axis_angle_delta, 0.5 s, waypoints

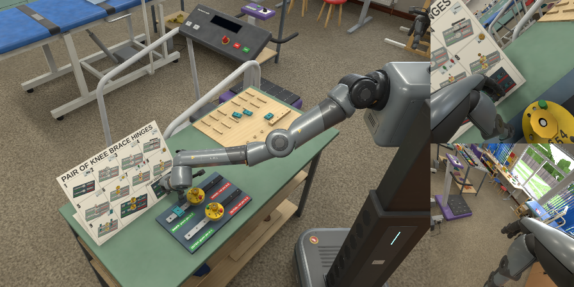R 470 -155 477, 0 -1 -100, 94 -34 0, 96, tips 17 -13 122, 29 106 123, 6 107 125, -18 107 121. L 17 830 48, -1 -6 -100, -76 -65 5, 61, tips 15 -8 123, 27 -86 125, 6 -86 125, -13 -40 66. Base. Camera -822 681 1142, 72 -1 -70, -1 -100 0

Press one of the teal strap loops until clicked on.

right position: 0.1 0.2 -0.1; rotation: -0.37 0.89 0.28 0.1
left position: 11.3 -4.0 1.4; rotation: -0.57 0.78 -0.26 10.3; gripper: 6.1; thumb: 0.3 0.0 0.0; index: 0.0 0.0 0.0; middle: 0.0 0.0 0.0; ring: 0.0 0.0 -0.1
base: 0.0 0.0 -0.2
